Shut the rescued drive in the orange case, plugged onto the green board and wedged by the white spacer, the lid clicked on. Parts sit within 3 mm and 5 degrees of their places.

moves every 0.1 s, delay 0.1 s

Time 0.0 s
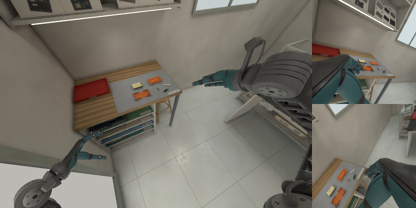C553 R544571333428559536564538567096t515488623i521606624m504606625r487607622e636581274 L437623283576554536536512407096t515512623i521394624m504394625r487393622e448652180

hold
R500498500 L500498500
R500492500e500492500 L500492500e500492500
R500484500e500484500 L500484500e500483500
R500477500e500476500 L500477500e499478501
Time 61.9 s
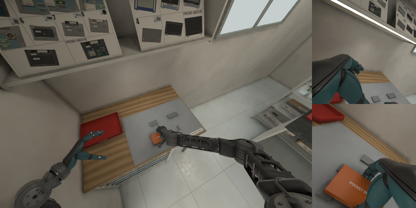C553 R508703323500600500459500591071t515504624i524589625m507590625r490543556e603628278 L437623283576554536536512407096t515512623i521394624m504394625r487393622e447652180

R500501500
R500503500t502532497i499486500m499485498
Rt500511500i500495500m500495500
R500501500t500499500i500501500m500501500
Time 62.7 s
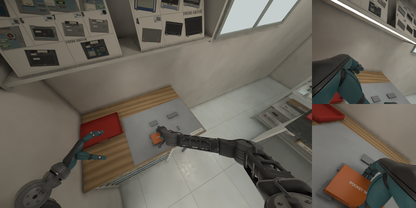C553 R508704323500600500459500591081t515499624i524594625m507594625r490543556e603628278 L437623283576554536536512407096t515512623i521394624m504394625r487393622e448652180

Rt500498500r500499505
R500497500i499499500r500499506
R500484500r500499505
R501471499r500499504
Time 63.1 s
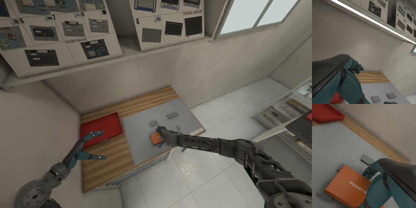C553 R508703323500600500459500591089t515495624i524598625m507599625r490541563e603628278 L437623283576554536536512407096t515512623i521394624m504394625r487393622e448652180

R503464496m499499500e511486508
R505464492
R508466486m500499500
R511467482
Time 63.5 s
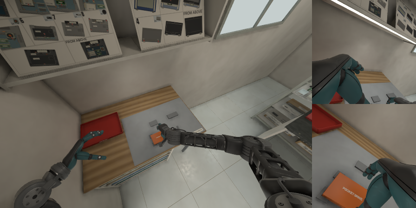C553 R510688321500600500459500591089t515495624i523598625m506598625r490540566e608623280 L437623283576554536536512407096t515512623i521394624m504394625r487393622e447652180

R513467480
R512469482
R507481488
hold
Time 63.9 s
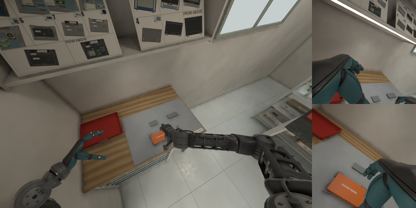C553 R515674313500600500459500591088t515495624i523598625m507598625r490540566e615616279 L437623283576554536536512407096t515512623i521394624m504394625r487393622e447652180

hold
hold
hold
hold
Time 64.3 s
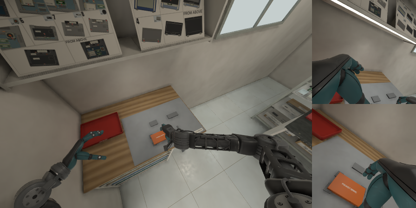C553 R515674313500600500459500591088t515495624i523598625m507598625r490540566e616616279 L437623283576554536536512407096t515512623i521394624m504394625r487393622e447652180

R500500500
hold
hold
hold
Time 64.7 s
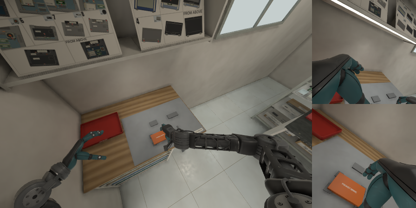C553 R515674313500600500459500591088t515495624i523598625m507598625r490540566e616616279 L437623283576554536536512407096t515512623i521394624m504394625r487393622e447652180

hold
hold
hold
hold
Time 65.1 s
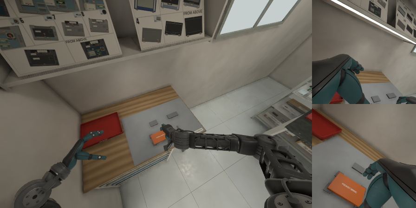C553 R515674313500600500459500591088t515495624i523598625m507598625r490540566e616616279 L437623283576554536536512407096t515512623i521394624m504394625r487393622e447652180

done
